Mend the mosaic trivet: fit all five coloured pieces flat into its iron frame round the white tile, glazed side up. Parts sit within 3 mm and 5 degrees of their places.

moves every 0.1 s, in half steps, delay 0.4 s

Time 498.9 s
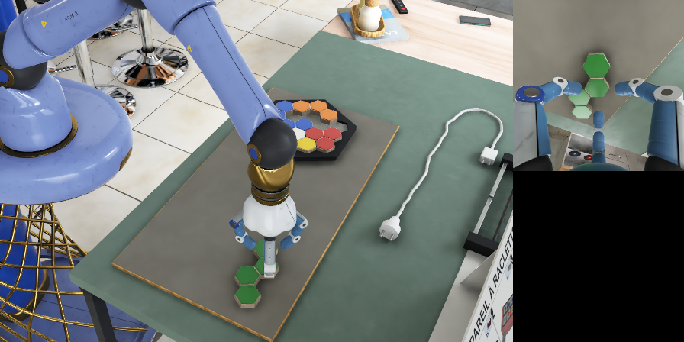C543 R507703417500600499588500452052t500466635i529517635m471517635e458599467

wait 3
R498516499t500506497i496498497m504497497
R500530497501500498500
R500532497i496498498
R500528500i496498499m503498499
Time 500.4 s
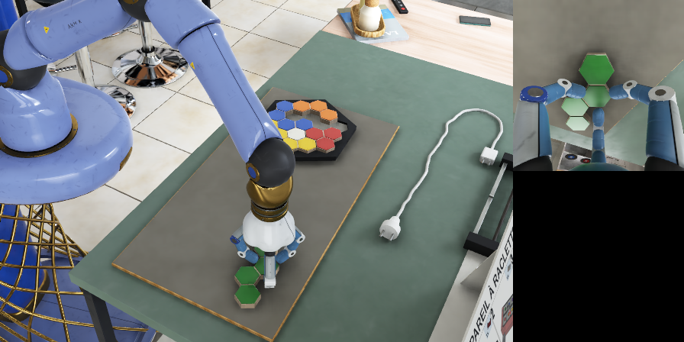C543 R507711416500600500588500453035t500472632i521512632m478512632e460603465

Rt500518490i478487482m522488482
Rt500520488i475486479m525486479
hold
R498498499
R498496499
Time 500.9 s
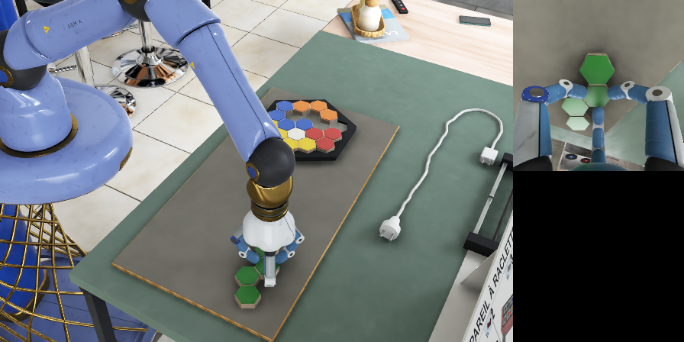C543 R507710416500600500588500453032t500474633i520511633m480512633e459603465

R500494500i474485478
R500492500
R500488500
R500480500
R500474503500498500500
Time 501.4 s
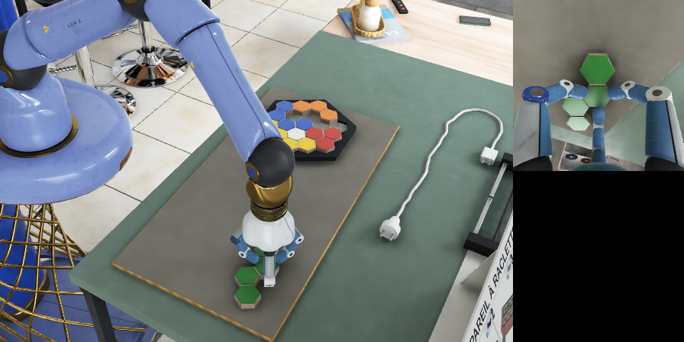C543 R507710416500600500588500453032t500474633i520511633m480512633e459602465

R503468518500490500500
R508468538500480500500
R516472559500470500500
R520478578499464502500
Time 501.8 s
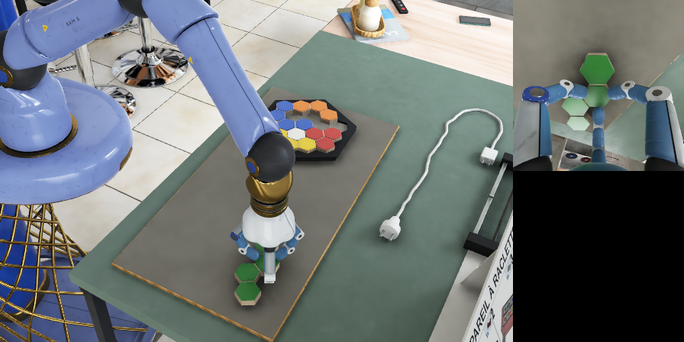C543 R507706416500600500588500453032t500474633i520511633m480511633e458600466

R524488591499460502500e495482550
R525496600500460500500e498488550
R525498603502462501500
R525498605502462501500
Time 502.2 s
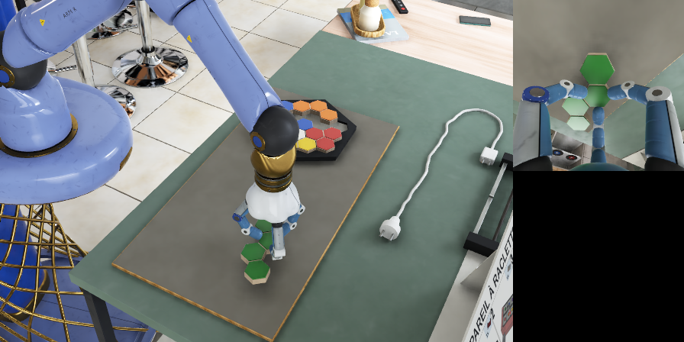C543 R510701428500600500596500473032t500474633i520511633m480511633e455595472

R527498607500460500500t500520486i474486479
R525498603500460500500
R525498603502460501500
R527498604502462501500
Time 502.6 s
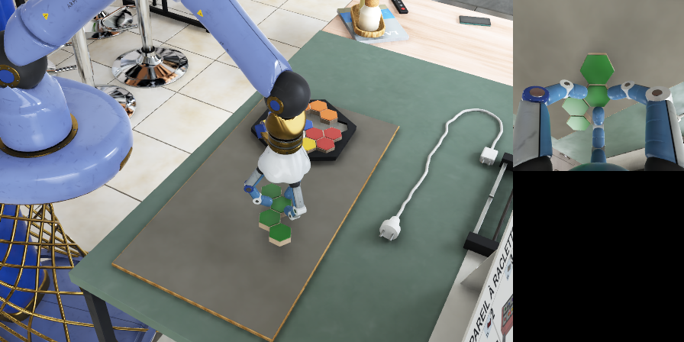C543 R515700451500600500600500502032t500474633i520511633m480511633e455592483

R527500604500462500500
R525500603501462498500e503512544
R525498603501460498500e504514542
R527498604500460500500
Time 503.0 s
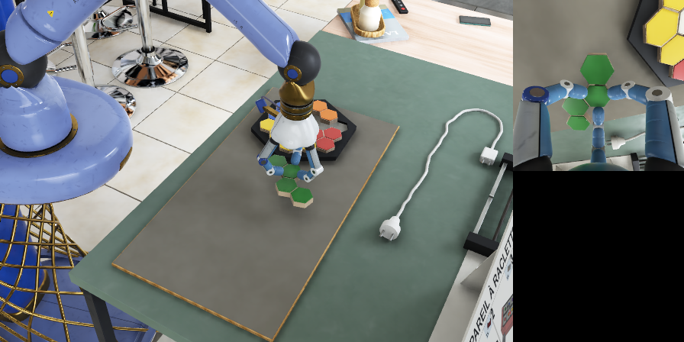C543 R521700474500600500595500532032t500474633i520511633m480511633e455593491

R525498603500462500500
R525498600500462500500
R523498593501462498500
R521500582501462498500
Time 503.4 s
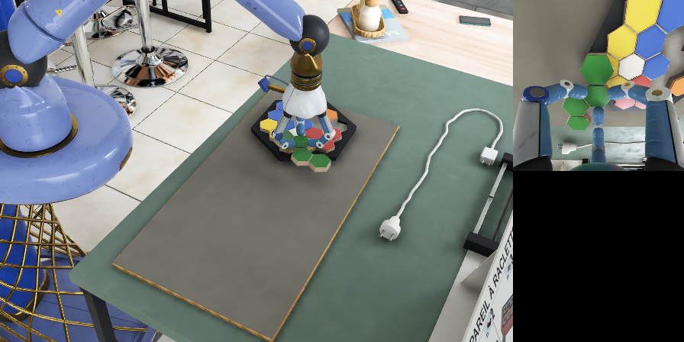C543 R526700497500600500581500559032t500474633i520511633m480511633e456596500

R515500561501466498500
R510502544501472498500
R506506528500480500500
R503510515500488500500
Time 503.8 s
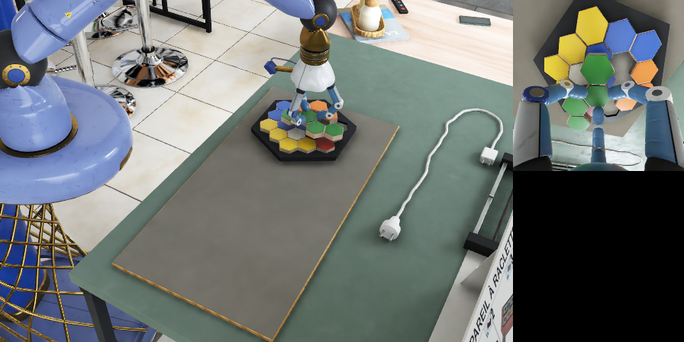C543 R531700517500600500561500580032t500474633i520511633m480511633e458602506

R503508505
R502506501
hold
hold
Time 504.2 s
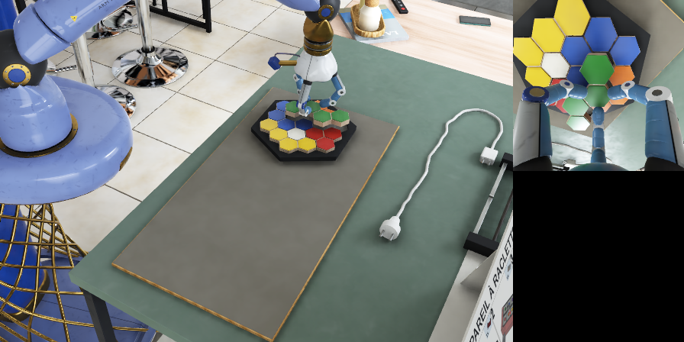C543 R533702524499600500547500588032t500474633i520511633m480511633e460606509

hold
hold
hold
R499500502496500502500
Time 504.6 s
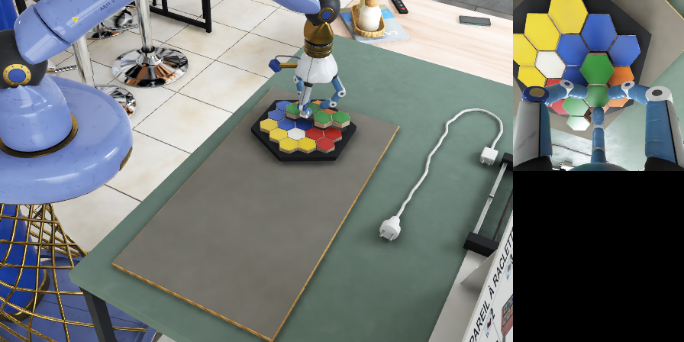C543 R533703524500600500547500588032t500474633i520511633m480511633e460606509

R497504503492500504500
R499506502
R500508500
R500508500
R499510502
R499510502
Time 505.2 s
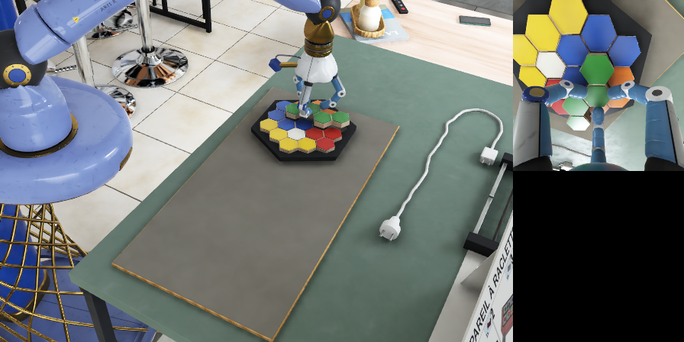C543 R533704525498600497547503588032t500474633i520511633m480511633e461608510

R500508500
R500504500
R500504500
Rt500521485i474487479m525486480
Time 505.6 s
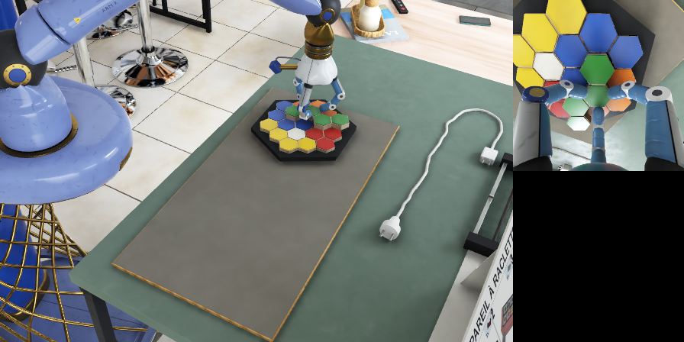C543 R533706525498600497547504588032t500474633i520511633m480512633e461609511

hold
hold
R500500500t500511493i485493491m514492491
Rt500499500i500499500m500499500
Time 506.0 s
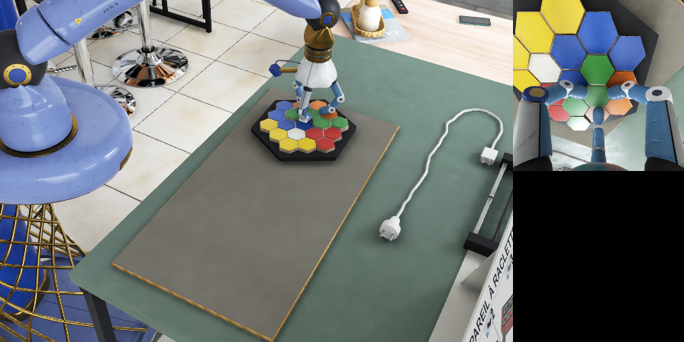C543 R533707525498600497547504588032t500474633i520511633m480512633e462610511

R498496499i501500500m499500500
R498492499t500498500i502501500m498501500
R500484500t500497500i504503500m496503500
R500478500t500493500i508505500m492505500
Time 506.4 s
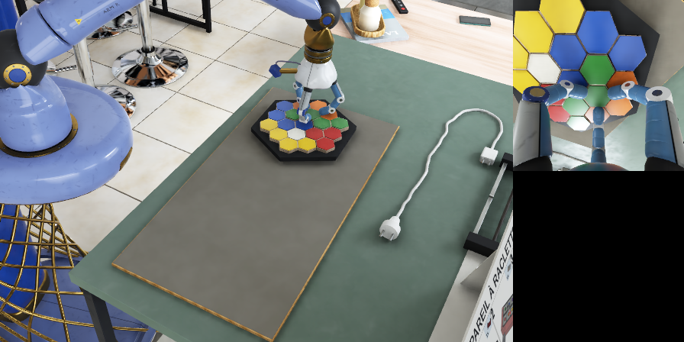C543 R533707525498600497547504588032t500474633i520512633m480512633e462610511

R498462499t500491505i512507507m489507507
R494446498t500485513i512507512m488507512
R490430497i510506511m490506511
R483424496t500493508i506504507m494504507
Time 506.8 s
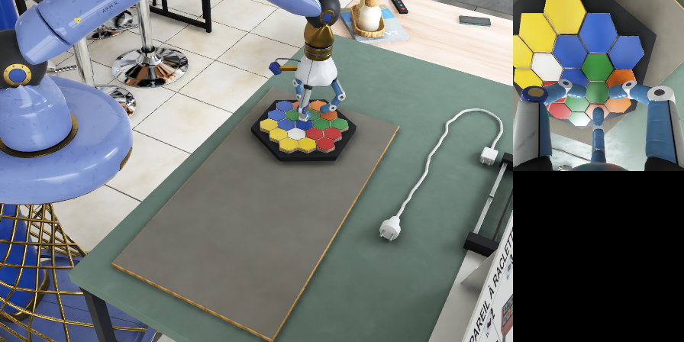C543 R533704525498600497547503588040t500471633i523514633m476514633e461608510

R477424494e468454498
R471428492e466454498
R469440490
R471456492
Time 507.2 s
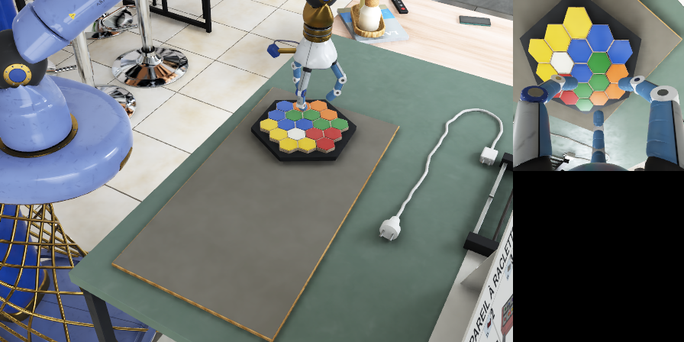C543 R531690524499600497547503588070t500456646i537522645m463521645e456600509

R478472495500500503500
R487482497
R494492498
hold
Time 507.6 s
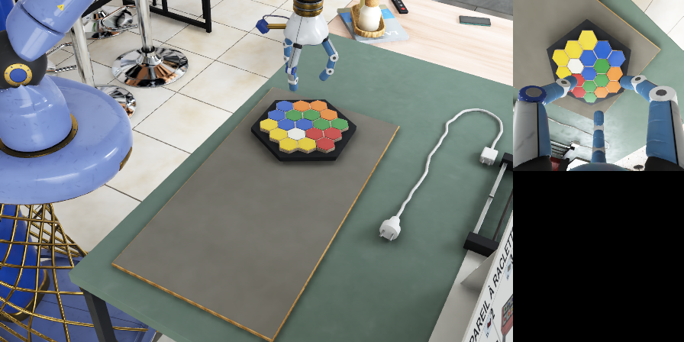C543 R525677522499600497547503588072t500456647i538522646m462522646e449590508

hold
R500500500
hold
hold
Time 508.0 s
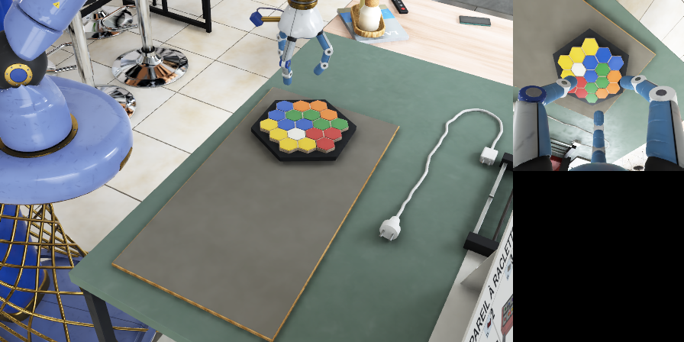C543 R523675522498600497547503588072t500456647i538522646m462522646e447589507

hold
hold
hold
hold
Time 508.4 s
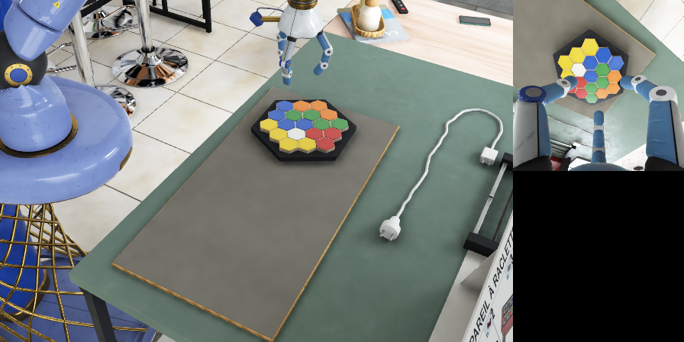C543 R523675522498600497547504588072t500456647i538522646m462522646e447589507

hold
hold
hold
hold
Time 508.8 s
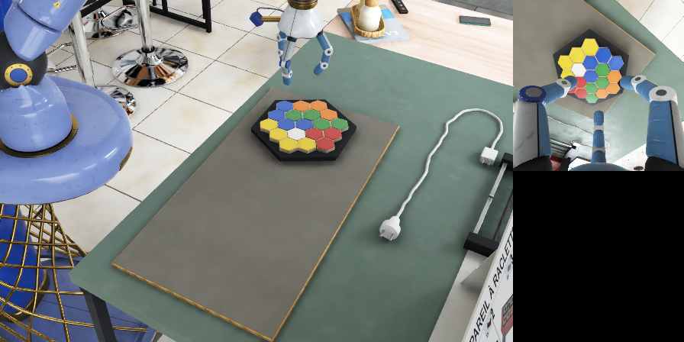C543 R523675522498600497547504588072t500456647i538522646m462522646e447589507

done
